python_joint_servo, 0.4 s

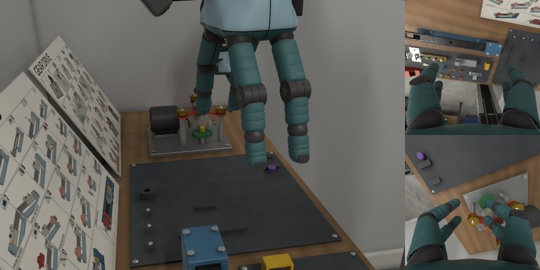R joints 15 91 -53 120 68 -57 64, 311 -388 980, 0 -1 -100, 89 -46 0, 41, tips 18 -29 131, 19 28 131, -19 29 131, -19 -29 131. L joints 73 40 -70 98 -102 100 -36, 489 163 1156, 0 0 -100, 0 -100 0, 112, tips 19 66 131, 19 -66 131, -19 -66 131, -19 66 131. Torso joints 899. Base. Camera 627 473 1286, -28 -88 -39, -95 31 -2
right.servo_j([0.257, 1.588, -0.925, 2.102, 1.194, -1.002, 1.118])
right.gripper.move(0.041)
right.move_thumb(0.018, -0.029, 0.131)
right.move_index(0.019, 0.028, 0.131)
right.move_middle(-0.019, 0.029, 0.131)
right.move_ring(-0.019, -0.029, 0.131)
left.servo_j([1.267, 0.698, -1.219, 1.709, -1.783, 1.750, -0.620])
left.gripper.move(0.112)
left.move_thumb(0.019, 0.066, 0.131)
left.move_index(0.019, -0.066, 0.131)
left.move_middle(-0.019, -0.066, 0.131)
left.move_ring(-0.019, 0.066, 0.131)
torso.move(0.899)
base.move(0.000, 0.000, 0.000)

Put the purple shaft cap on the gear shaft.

right.servo_j([0.167, 1.394, -1.018, 2.225, 0.830, -1.068, 1.143])
right.move_index(0.019, 0.029, 0.131)
right.move_middle(-0.019, 0.030, 0.131)
right.move_ring(-0.019, -0.030, 0.131)
left.servo_j([1.266, 0.699, -1.219, 1.710, -1.783, 1.750, -0.620])
